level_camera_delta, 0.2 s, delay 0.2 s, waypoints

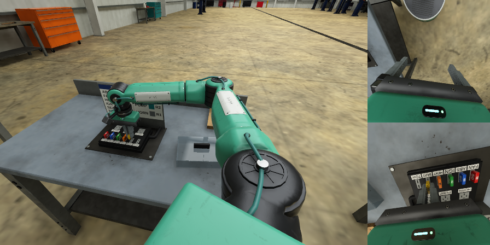R -245 498 561, 0 100 0, -98 0 20, 7. L -438 203 10, 0 100 0, -53 0 -85, 110. Base. Head -58 37. Camera 576, 0 61 80, 100 0 0

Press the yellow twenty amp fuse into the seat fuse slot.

R501503499500500500493 L500500500500500500500 B500500500 E503500
